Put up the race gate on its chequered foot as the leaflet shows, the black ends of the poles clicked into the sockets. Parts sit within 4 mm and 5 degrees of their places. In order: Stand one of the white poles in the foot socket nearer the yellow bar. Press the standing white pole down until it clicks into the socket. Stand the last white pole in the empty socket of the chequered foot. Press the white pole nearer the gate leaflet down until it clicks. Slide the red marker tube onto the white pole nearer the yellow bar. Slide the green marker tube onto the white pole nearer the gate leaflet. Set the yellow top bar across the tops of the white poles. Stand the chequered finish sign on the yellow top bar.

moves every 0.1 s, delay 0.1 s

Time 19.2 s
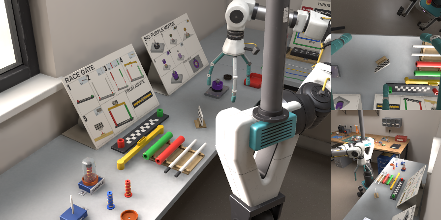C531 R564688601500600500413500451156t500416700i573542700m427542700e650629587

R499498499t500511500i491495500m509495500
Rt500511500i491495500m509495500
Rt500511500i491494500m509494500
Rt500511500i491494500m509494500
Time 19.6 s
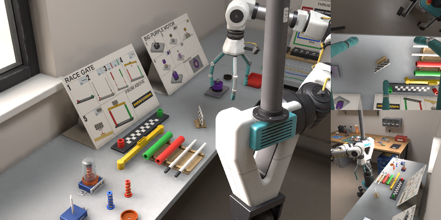C531 R564688601500600500413500451129t500430700i562536700m438536700e650629587

Rt500511500i490494500m510494500
R499498497t500511500i490495500m510495500
Rt500511500i490495500m510495500
Rt500512500i490494500m510494500
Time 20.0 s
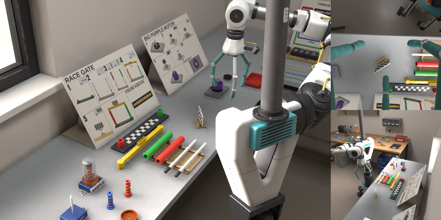C531 R564688601500600500413500451100t500445700i549528700m451528700e650629587

Rt500512500i490494500m510494500
Rt500512500i490494500m510494500
Rt500512500i489494500m511494500
Rt500512500i489494500m511494500
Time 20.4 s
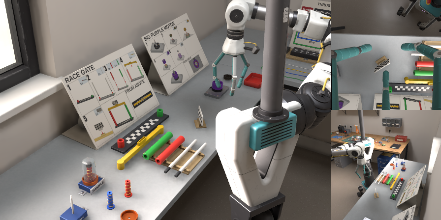C531 R563687600500600500413500451069t500461700i536521700m464521700e650629587

Rt500512500i489494500m511494500
Rt500506500i490494500m510494500
Rt500504500i495497500m505497500
Rt500505499i496497499m504497499e503498498
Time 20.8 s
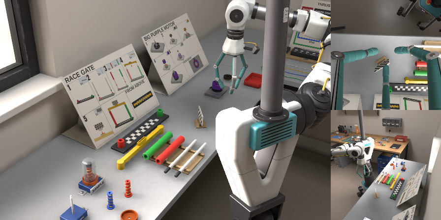C531 R563687600500600500413500451039t500476700i523513700m477513700e650629587

Rt500501500i499499500m501499500e504497498
R500500498e504494497
Re504493497
Re504491497
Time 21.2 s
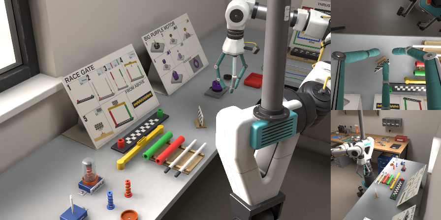C531 R563687600500600500413500450033t500477700i520511700m480511700e650628587

Re504490497
Re503488497
Re503487497
Re503486497
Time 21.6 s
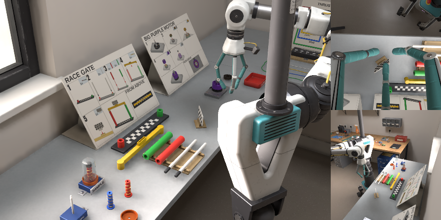C531 R563687600500600500413500450033t500477700i520511700m480511700e650624586

R499499499e502485498
Re503484498
Re503482498
Re503481498
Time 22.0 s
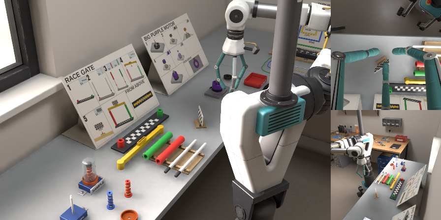C531 R563688600500600500413500450033t500477700i520511700m480511700e651618586

Re502481498
Re502481498
Re502482498
Re502485499
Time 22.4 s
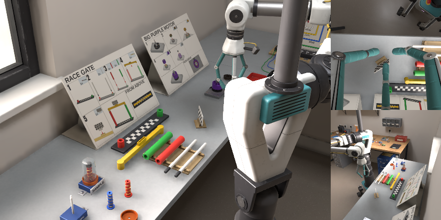C531 R563688600500600500413500450033t500477700i520511700m480511700e650611585

Re502485499
Re501485500
Re501483500
Re500482500
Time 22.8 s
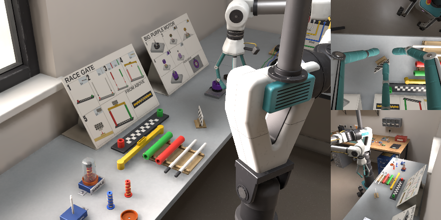C531 R563688600500600500413500450033t500477700i520511700m480511700e650605585

Re500482500
Re500484500
Re501486500
R499498499e500486501
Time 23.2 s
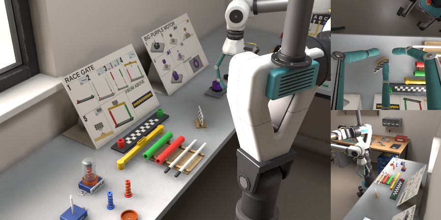C531 R563688600500600500413500451033t500477700i520511700m480511700e649599586

Re500485501
Re499486501
R500498498
Re501492500
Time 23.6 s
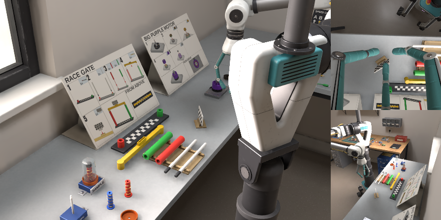C531 R563687600500600500413500450033t500477700i520511700m480511700e648594586

hold
hold
hold
hold
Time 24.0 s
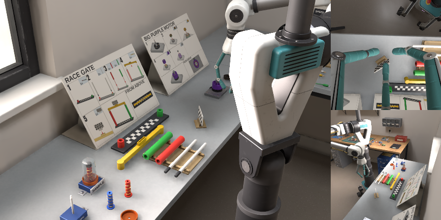C531 R563687600500600500413500450033t500477700i520511700m480511700e648591587

hold
B500500501
B498501506
B496501514
B494502522
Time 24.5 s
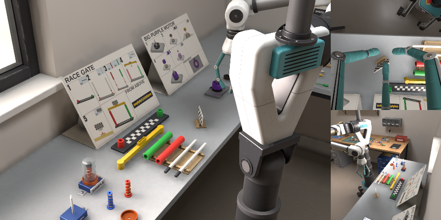C531 R563687600500600500413500450033t500477700i520511700m480511700e647591587

B492503530
B490504537
B489504544
B487504550
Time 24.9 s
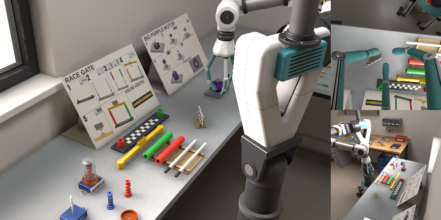C531 R552687596500600500418500443033t500477700i520511700m480511700e637591590

B485505557
B483505563
B482506568
B480506572
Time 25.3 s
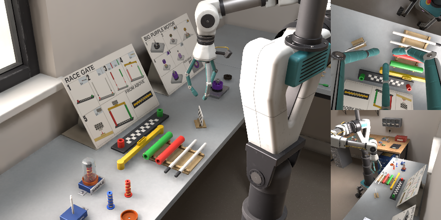C531 R533687585500600500428500430033t500477700i520511700m480511700e618591593

B479506576
B479506580
B478507582
B478507584
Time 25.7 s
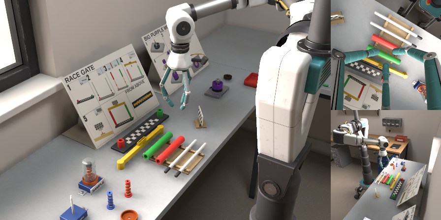C531 R511687566500600500446500416033t500477700i520511700m480511700e592591593

B477507585
B477507585
B477507585
B478506584
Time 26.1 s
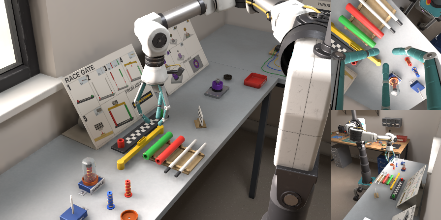C531 R491687540500600500468500405033t500477700i520511700m480511700e563591586

B478506582
B478506579
B479507576
B481506573
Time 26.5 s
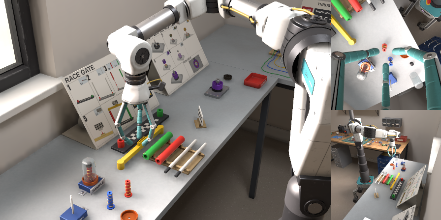C531 R479687510500600500492500400033t500477700i520511700m480511700e538591572

B482506568
B483505562
B485505556
B487504551
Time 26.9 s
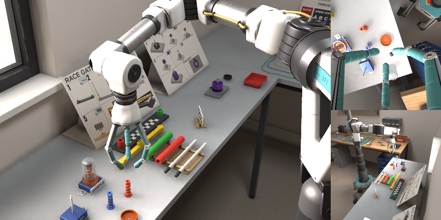C531 R475687483500600500513500401033t500477700i520511700m480511700e520591556

B489504544
B490503537
B492503529
B494502521
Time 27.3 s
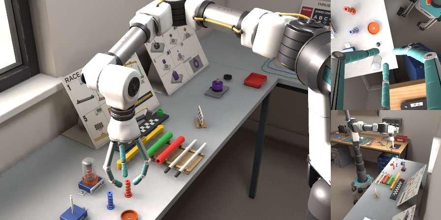C531 R475687466500600500526500403033t500477700i520511700m480511700e510591544

B497501514
hold
hold
hold
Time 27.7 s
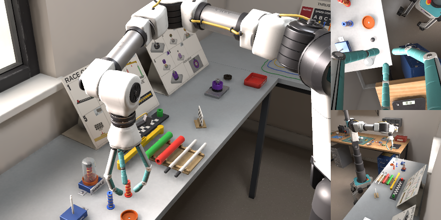C531 R476687460500600500530500405033t500477700i520511700m480511700e507591539

hold
hold
hold
R502499499
R504501499499499499500
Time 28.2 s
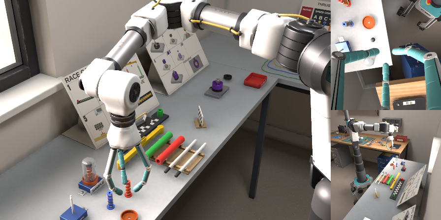C531 R475687460500600500530500405033t500477700i520511700m480511700e507591540

R509504498497497498500
R516508496495495496500
R523512494492493494500
R530514492489491492500
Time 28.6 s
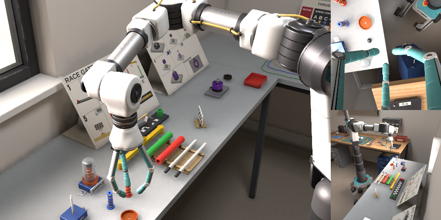C531 R479689459503600496533495406033t500477700i520511700m480511700e508593541

R536517491486490490500
R540517490482489490500
R544516489479488490500
R546513489476488491500
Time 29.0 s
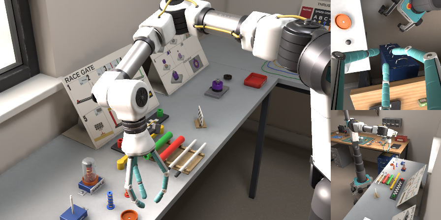C531 R491695455515597481543476413033t500477700i520511700m480511700e512598546

R545510489474490493500
R543507491473492495500
R538504494473494499500
R533501498473497502500
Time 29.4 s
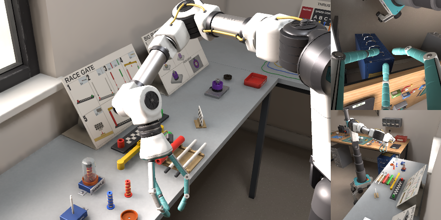C531 R506698450526586456550449430033t500477700i520511700m480511700e522605556

R526499504474500506500
R518498511477504510500
R510499520482506513500
R504502528488508516500
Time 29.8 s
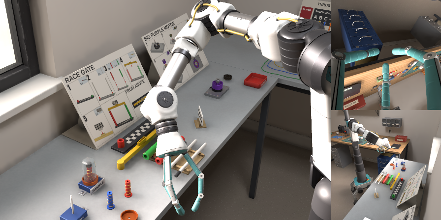C531 R514697450520572433554435447033t500477700i520511700m480511700e538607566

R499505538494509519500
R497508548500510520500
R496511558506510521500
R497513566513508520500e541453510
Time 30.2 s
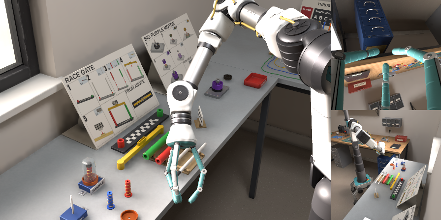C531 R512699463498569428561444444033t500477700i520511700m480511700e556600574

R500514574519506519500e527442502
R504514581525504517500e517433496
R509515593531501516500e515429492
R516513597534498512500e513434489
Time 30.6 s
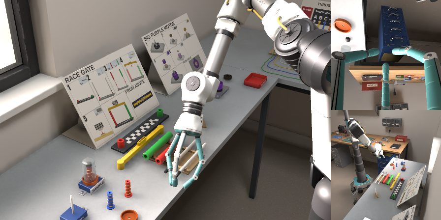C531 R510704486478578442565468432033t500477700i520511700m480511700e567586576

R521508591534495508500e509444487
R522503583532494504500e505452485
R523498577531493501500e500457483
R524495569529492499500e496461483
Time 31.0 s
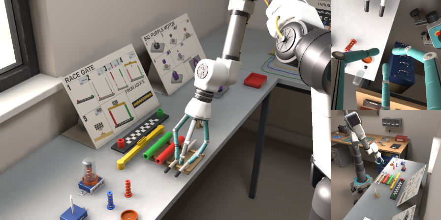C531 R517708519472592474571501429033t500477700i520511700m480511700e570565572

R524492562526491497500e494466483
R522490554523492496500e492471484
R519489545520493496500e492476486
R517490535516494496500e492481488
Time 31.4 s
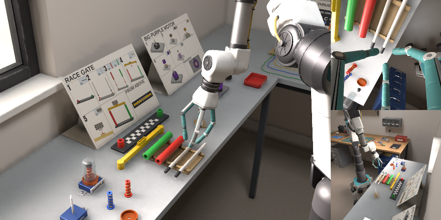C531 R525706542477597499577518439033t500477700i520511700m480511700e569553566

R513492526512495496500e493487491
R509494517508497497500
R505496509
R503497503502499499500
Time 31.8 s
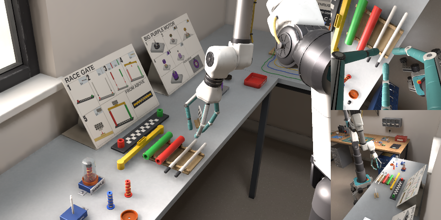C531 R529704552481598511581522446033t500477700i520511700m480511700e567547563

R501498500
hold
hold
hold
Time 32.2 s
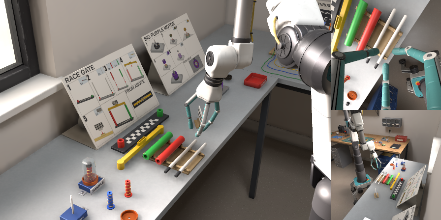C531 R530703552481598512582522447033t500477700i520511700m480511700e566546562

hold
hold
R500499499
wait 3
R501505499501500501500
R501513498501500502500
R502527498502500504500
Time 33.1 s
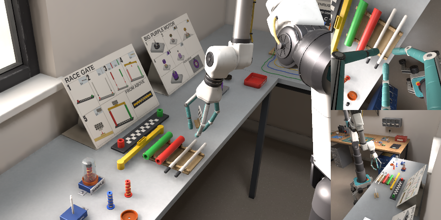C531 R529704552481597512582522447033t500477700i520511700m480511700e566547562

R503538497503500506500
R505545495505500508500
R505544493507500510500
R505538491507499510500
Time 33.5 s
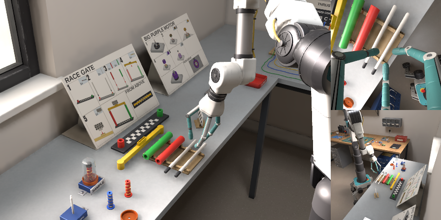C531 R530717552474595516580530448033t500477700i520511700m480511700e566561570

R503529491506499509500
R501519493504500507500
R500511495503500504500
R500505497
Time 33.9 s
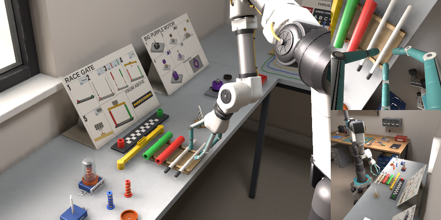C531 R530726550465591522577541451033t500477700i520511700m480511700e563579574

hold
hold
hold
R499503500
R498506502
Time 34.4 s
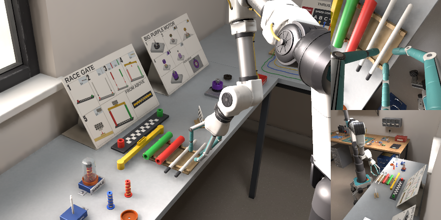C531 R530727550464591523576542451033t500477700i520511700m480511700e562582575

R496512503
R494515504
R494517504
R494515503
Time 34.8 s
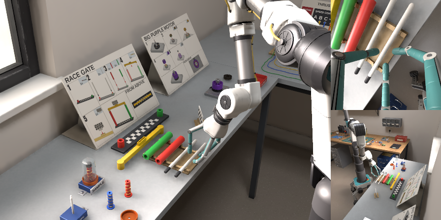C531 R529731551464591523577542452033t500477700i520511700m480511700e561585575

R495512502
R497507501
R499504501
R500501500
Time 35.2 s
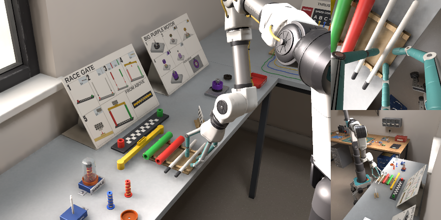C531 R527736552464591523577542452033t500477700i520511700m480511700e560589575

Rm500501500
Ri500501500
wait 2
Rt500504501i496499501m504499501
hold
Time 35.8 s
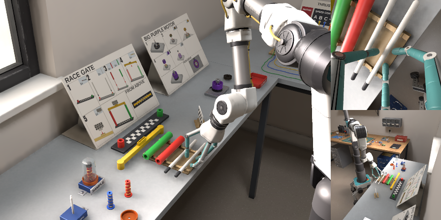C531 R527736552464591523577542451032t500477700i519511699m480511699e560589575

Rt500505500i496500501
Rt500506500i495500501
Rt500506500i495500501m502500501
Rt500506499i494500500
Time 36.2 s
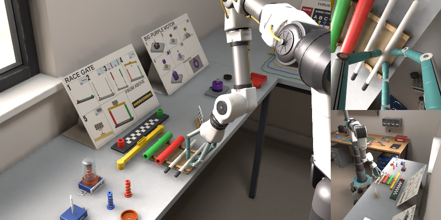C531 R527736552464591523577542451021t500484701i514508700m484509700e560589575

hold
hold
Rt500507499i501498499
Rt500508498i503497498
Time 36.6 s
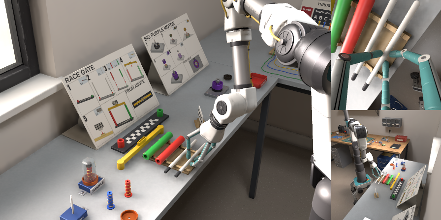C531 R527736552464591523576542452017t500486700i510508700m485508700e560589575

Rt500509498i505496499
Rt500510497i504495499
Ri502494500
Ri500494500
R501498499
R501495499
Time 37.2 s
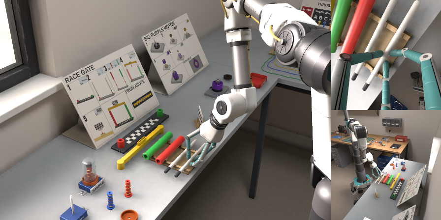C531 R526736552464591523576543451017t500487701i513508699m486509700e560589575

R499488500
R496479501i498498499m501499500
R489472502503498500500t500510497i496496499m502498500
R482470504507496500500i494495498m502498500
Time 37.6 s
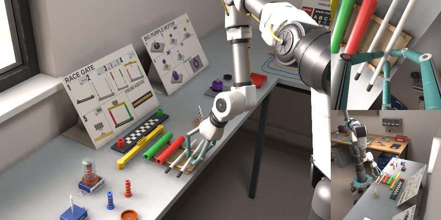C531 R526733553464591523576542451017t500489700i513508700m486511701e560586575

R477472505512494500500t500510496i495492498
R475476505516491500500i495489497
R474479506520490500500m503497500
R472480506521489501500
